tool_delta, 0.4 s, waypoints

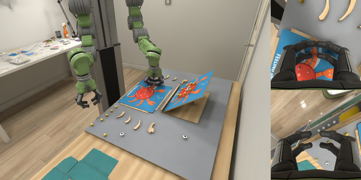R -263 506 695, 0 100 0, 87 0 49, 19, tips 18 -17 130, 18 17 130, -18 17 131, -18 -18 131. L 95 559 969, 5 94 33, 99 0 -16, 0, tips 18 8 131, 18 -6 131, -18 -17 128, -18 10 130. Base. Camera 580, -3 53 85, 100 6 0

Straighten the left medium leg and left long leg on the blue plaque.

R500500500t500500500i500500500m500500500r500500500 L493517498491501528500t500498499i500504498m500502501r500497499 B500500500
